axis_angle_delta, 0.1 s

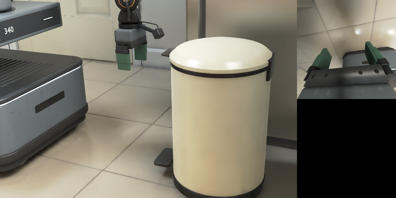R 471 138 284, 0 0 -100, 0 -100 0, 94. Camera 1058 -903 641, -43 82 -38, 90 44 -4

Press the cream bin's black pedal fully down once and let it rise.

gripper: 5.4
